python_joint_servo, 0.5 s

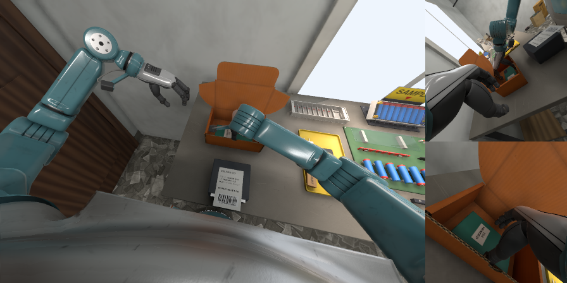R joints 56 13 -69 105 14 -95 70, 488 -8 830, 0 0 -100, 100 1 0, 83, tips 15 -3 124, 21 95 126, 4 95 125. L joints 48 48 -25 102 97 -81 -46, 480 212 951, 4 -20 -98, -17 96 -21, 46, tips 15 -16 124, 21 -77 125, 4 -78 125. Torso joints 266. Base. Camera 150 14 1304, 50 10 -86, 20 -98 0
right.servo_j([0.976, 0.235, -1.206, 1.829, 0.245, -1.664, 1.222])
right.gripper.move(0.083)
right.move_thumb(0.015, -0.003, 0.124)
right.move_index(0.021, 0.095, 0.126)
right.move_middle(0.004, 0.095, 0.125)
left.servo_j([0.839, 0.841, -0.444, 1.781, 1.697, -1.413, -0.799])
left.gripper.move(0.046)
left.move_thumb(0.015, -0.016, 0.124)
left.move_index(0.021, -0.077, 0.125)
left.move_middle(0.004, -0.078, 0.125)
torso.move(0.266)
base.move(0.000, 0.000, 0.000)

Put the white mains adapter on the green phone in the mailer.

right.servo_j([1.051, 0.471, -1.050, 2.096, 0.495, -1.693, 1.039])
right.gripper.move(0.082)
right.move_thumb(0.015, -0.002, 0.124)
right.move_middle(0.004, 0.096, 0.125)
left.move_index(0.021, -0.078, 0.125)
